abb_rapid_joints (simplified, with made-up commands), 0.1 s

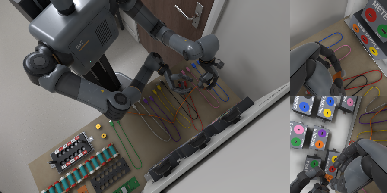R joints 72 6 -110 88 0 -107 -116, 528 128 129, 91 40 14, 41 -80 -43, 24, tips 16 27 123, 25 67 124, 6 67 124, -13 40 67. L joints 25 20 -13 109 30 -103 101, 594 142 132, 6 -71 -70, -47 -63 61, 4, tips 16 -31 107, 25 -57 109, 6 -45 63, -14 -42 56. Torso joints 661. Base. Camera 587 -228 911, -25 23 -94, 82 57 -8
T_ROB_R: MoveAbsJ [72.0,6.2,-110.2,88.3,-0.4,-107.2,-116.1], v10, fine, tool0;
T_ROB_R: g_MoveTo 23.9;
T_ROB_R: Set_thumb [16.5,26.7,123.3];
T_ROB_R: Set_index [25.3,66.8,124.3];
T_ROB_R: Set_middle [5.6,67.2,124.5];
T_ROB_R: Set_ring [-13.1,40.0,66.8];
T_ROB_L: MoveAbsJ [25.0,19.9,-13.1,109.0,30.4,-102.7,101.2], v10, fine, tool0;
T_ROB_L: g_MoveTo 4.0;
T_ROB_L: Set_thumb [16.5,-30.8,106.9];
T_ROB_L: Set_index [24.9,-57.5,108.9];
T_ROB_L: Set_middle [5.6,-45.0,63.1];
T_ROB_L: Set_ring [-13.5,-42.4,56.1];
Set_torso [660.5];
Set_base [0.0,0.0,0.0];

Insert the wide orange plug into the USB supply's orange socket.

T_ROB_R: MoveAbsJ [72.0,6.3,-110.2,88.4,-0.4,-107.1,-116.1], v10, fine, tool0;
T_ROB_R: g_MoveTo 24.1;
T_ROB_R: Set_thumb [16.5,26.4,123.3];
T_ROB_R: Set_index [25.8,67.0,124.3];
T_ROB_R: Set_middle [5.6,67.4,124.5];
T_ROB_L: MoveAbsJ [26.8,19.1,-14.0,107.2,27.2,-106.7,107.5], v80, fine, tool0;
T_ROB_L: g_MoveTo 0.0;
T_ROB_L: Set_thumb [18.3,-40.5,102.7];
T_ROB_L: Set_index [23.9,-47.7,103.3];
T_ROB_L: Set_middle [5.6,-45.1,63.1];
T_ROB_L: Set_ring [-13.4,-42.5,56.1];
Set_base [0.1,0.0,0.0];
